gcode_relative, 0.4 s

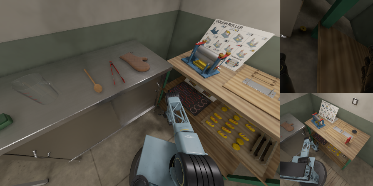R 758 65 129, 81 29 -52, 58 -58 58, 152, tips 0 -113 163, 30 109 169, 0 109 169, -30 109 168. Base. Head 17 52. Camera 23 243 1378, 59 17 -79, 29 -96 1

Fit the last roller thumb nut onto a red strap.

G91 G1 X33.2 Y-8.5 Z-12.4 A3.4 B0.5 C-8.7 S152.3
